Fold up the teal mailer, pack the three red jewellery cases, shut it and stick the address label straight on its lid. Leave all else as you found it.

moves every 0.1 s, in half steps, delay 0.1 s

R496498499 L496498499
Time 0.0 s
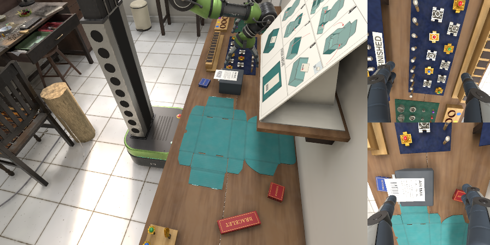C550 R560662475500600500598500480126t500425646i512574647m488574647e495577469 L580662550500600500402500520126t500575645i512426647m488426647e517576563

Rt500498499i500503499m500503499
Rt500490495i500510495m500510495
Rt500480488i500520488m500520488
Rt500476483i500524484m500524484
Rt500481486i500520486m500520486 L496496501
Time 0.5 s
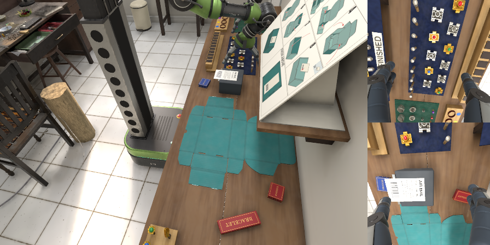C550 R560662475500600500598500480126t500412638i512587640m488587640e495577469 L580662550500600500402500520126t500575645i512426647m488426647e517576563

hold
hold
hold
R501496502499500498500t500501500i500499500m500499500 L500496500499500498500t500499500i500501500m500501500
R514494506501504489500t500510507i500490506m500490506 L515494495496496489500t500491500i500509500m500509500
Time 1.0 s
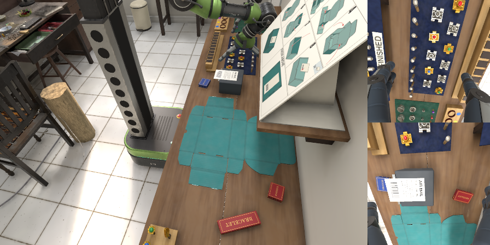C550 R560662475500600500598500480126t500397627i512602629m488602629e495577469 L580662551500600500402500520126t500575645i512426647m488426647e517576563

R532492515501510477500t500513509i500487509m500487509 L534492489495492477500t500488500i500512500m500512500
R550488524504518461500t500512509i500487509m500487509 L555488482490486461500t500489500i500511500m500511500
R556482530507526451500t500510507i500489507m500489507 L562482478484478450500t500489500i500511500m500511500
R526472529511536450500t500513509i500489507m500489507 L533472479477466449500t500489500i500511500m500511500
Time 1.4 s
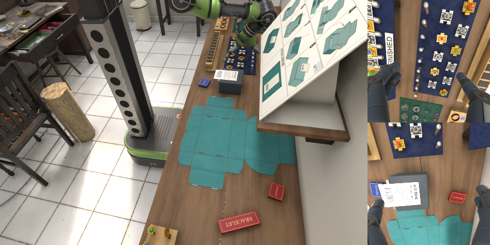C550 R565661477510600500597490476126t500408635i512590637m488590637e493579470 L585662549510599497402510516109t500564646i512438647m488438647e515578564

R483462526517544455500t500514509i500486508m500486508 L488464483473456454500t500489500i500511500m500511500
R428456519521550462500t500514506i500488506m500488506 L433456488467450464500t500489500i500511500m500511500
R389450508528554468500t500516503i500488504m500488504 L390452491462448474500t500489500i500511500m500511500
R367448497530554476500t500513500i500489501m500489501 L363450493461448483500t500489500i500511500m500511500
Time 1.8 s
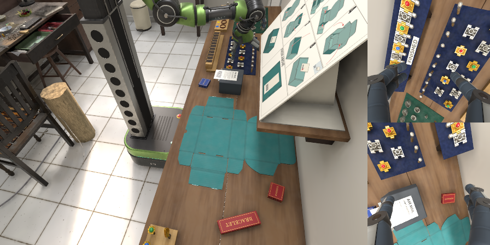C550 R567656481535594502583469454126t500424645i512576645m488576645e474592469 L587657546537592490407536492084t500551646i512450647m488450647e498591568

R362450488534554481500t500511499i500487500m500487500 L353452493459448490500t500498500i500502500m500502500
R378456480534554481500t500511500i500488500m500488500 L366454488458448493500t500487498i500510499m500510499
R404460474533556479500t500512500i500488500m500488500 L386458486456446493500t500499500i500501500m500501500
R428464466533558479500t500512500i500488500m500488500 L411462485454444494500t500487498i500511499m500511499
